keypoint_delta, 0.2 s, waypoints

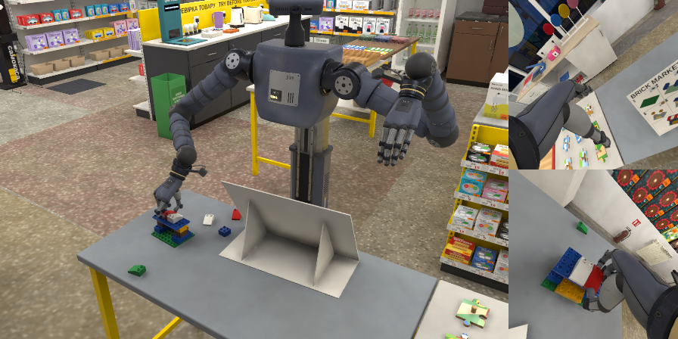R -317 835 1295, -5 100 -2, -64 -5 -77, 26, tips 16 21 106, 16 78 109, 6 45 63, -11 43 56, -22 41 51. L 338 463 1001, 0 100 0, 57 0 82, 96, tips 15 12 123, 21 -106 124, 4 -106 125, -13 -107 122, -28 -104 102. Base. Camera 907, -1 45 89, 100 2 0

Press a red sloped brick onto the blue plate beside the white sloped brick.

R499518499493499492511501515t501511496i502485495m500500500r500500500l501499501 L502501501499500500499500500 B500500500
